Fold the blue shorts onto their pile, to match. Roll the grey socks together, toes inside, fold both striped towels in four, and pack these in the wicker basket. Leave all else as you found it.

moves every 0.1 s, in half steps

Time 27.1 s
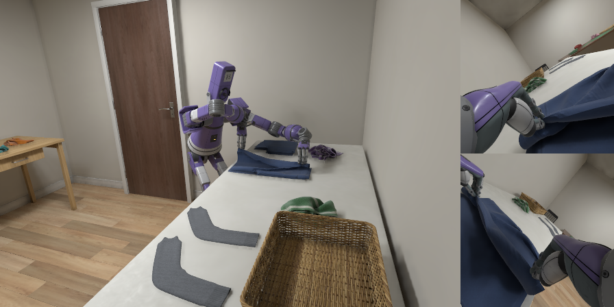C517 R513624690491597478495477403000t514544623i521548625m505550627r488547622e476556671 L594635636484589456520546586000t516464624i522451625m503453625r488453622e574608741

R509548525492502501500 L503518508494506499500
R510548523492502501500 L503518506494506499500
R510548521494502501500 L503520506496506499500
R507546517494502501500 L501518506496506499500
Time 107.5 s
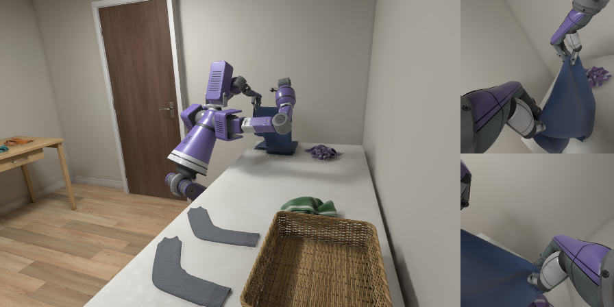C517 R590567713509598519542479588001t520532624i521550626m504548626r487547622e566574628 L542567730512599507416514448003t516468624i522450626m505451626r487452622e490543782

hold
hold
hold
hold
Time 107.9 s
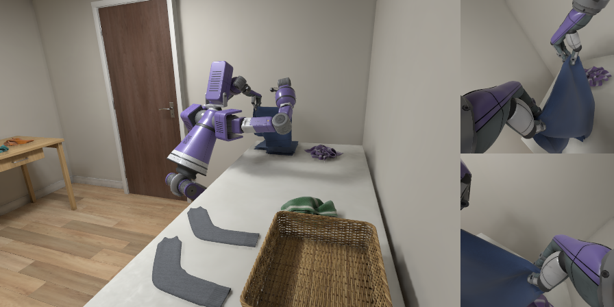C517 R590567713509598519542479588001t520532624i521550626m504548626r487547622e566574628 L542567730512599507416514448003t516468624i522450626m505451626r487452622e490543782

hold
hold
hold
hold
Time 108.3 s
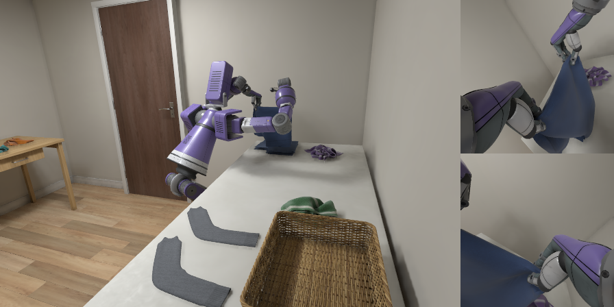C517 R590567713509598519542479588001t519532624i521550626m504548626r487547622e566574628 L542567730512599507416514448003t516468624i522450626m505451626r487452622e490543782

hold
hold
hold
hold
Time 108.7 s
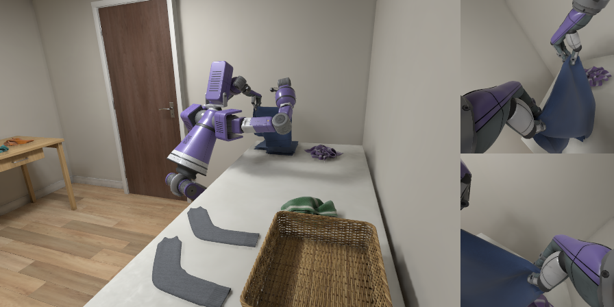C517 R590567713509598519542479588001t519532624i521550626m504548626r487547622e566574628 L542567730512599507416514448003t516468624i522450626m505451626r487452622e490543782

hold
hold
hold
hold
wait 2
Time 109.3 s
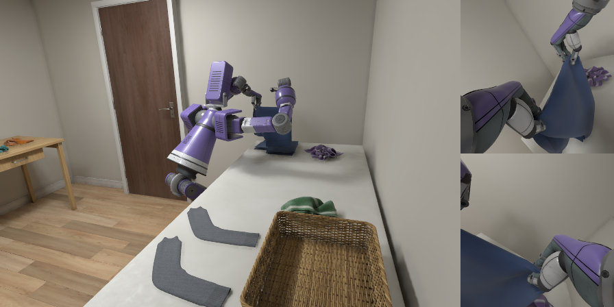C517 R590567713509598519542479588001t520532624i521550626m504548626r487547622e566574628 L542567730512599507416514448003t516468624i522450626m505451626r487452622e490543782

hold
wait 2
R503508506 L501508506500498500500
R504518513500498500500 L504518513500496500500e490496510
R508532523 L508530521500494500500e482494515
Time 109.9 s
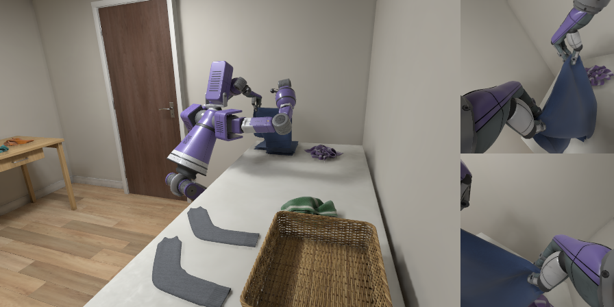C517 R590569714509598519541479589001t520533624i521550626m504548626r487547622e566575628 L543569732512599508417514447003t516468624i522450626m505451626r487452622e489543783

R511538526500496500500 L509538527500494500500e479492518
R512544530 L510544531500492502500e479496520
R512542530500496500500 L510542533498492502500e487506519
R512544530498496502500 L511542528498494502500e494518521
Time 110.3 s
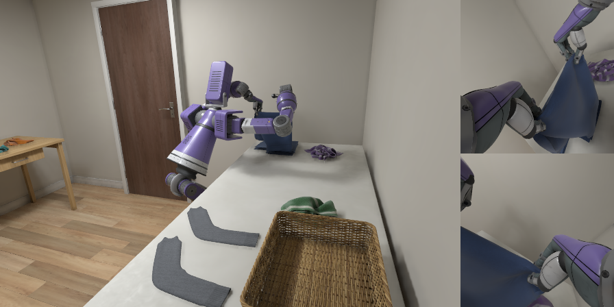C517 R593578721508598519539480590001t520533624i521550626m504548626r487547622e567578629 L545578738510599508419513442003t516468624i522450626m505451626r487452622e485543786

R514544530496496503500 L511544528496494503500e493514518
R512546530494496501500 L512546530496492503500e488504514
R511544528496496501500 L512544530496492503500e490506514
R512542530496498503500 L512542530496492503500
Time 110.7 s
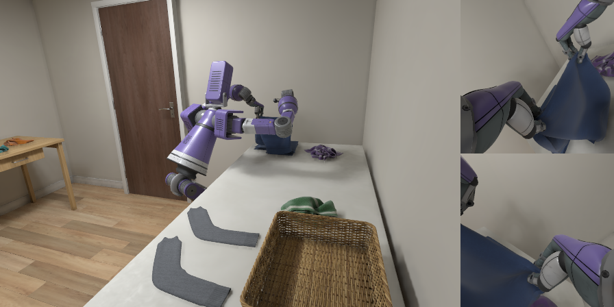C517 R595588727506599516537483591001t520533624i521550626m504548626r487547622e569580633 L547588744508600506422510438003t516468624i522450626m505451626r487452622e484545790

R512544532496498503500 L512542530497494505500
R512540534496496501500 L512540534499492504500
R515540536494496501500 L513538536499492504500
R515536538494496501500i497474486 L515538540496490503500
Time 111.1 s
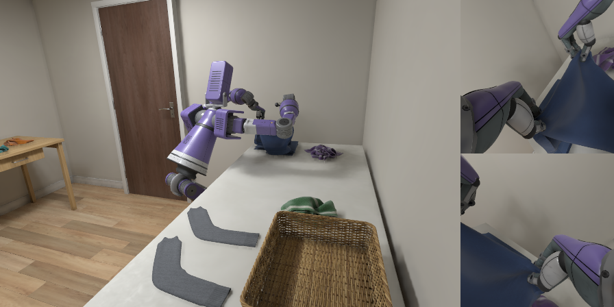C517 R598596734504599512535487593001t520533624i521550626m504547626r487547622e571583639 L550596751504600505426506434003t516468624i522450626m505451626r487452622e484550793

R515532540494496501500 L516534542496490503500
R516530544494496501500 L516530544496490503500i496526486
R516528542494496503500 L515526540498490502500
R509516527 L509516527
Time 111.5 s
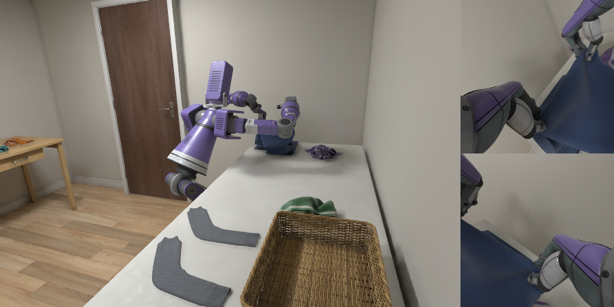C517 R601602742502600508532492594001t520532624i521550626m504547626r487547622e573585649 L553602760502600503430503428003t516468624i521450626m505451626r487452622e483555796

L504506509500496500500
L500500500
hold
R500500500
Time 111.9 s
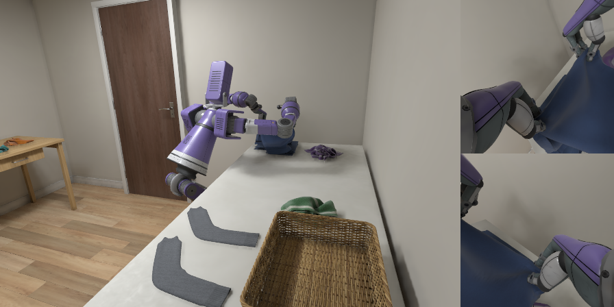C517 R601602743503600508532491594001t520532624i521550626m504547626r487547622e574585650 L553602760502600503431504428003t516468624i521450626m505451626r487452622e483556797

hold
hold
hold
hold
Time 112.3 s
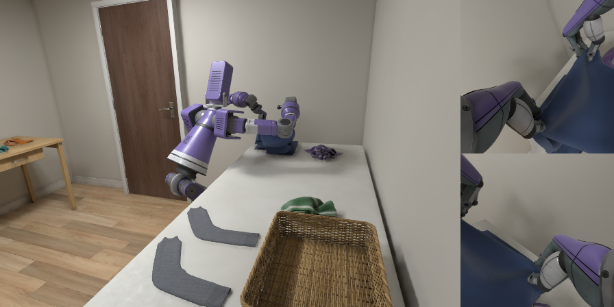C517 R601602743503600508532491594001t520532624i521550626m504547626r487547622e574585650 L553602760502600503431504428003t516468624i521450626m505451626r487452622e483556797

hold
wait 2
R496490491 L496490491500502500500
R493480481502502500500 L493480481500506498500e497482494
R488466470506504497500 L488466470502510498500
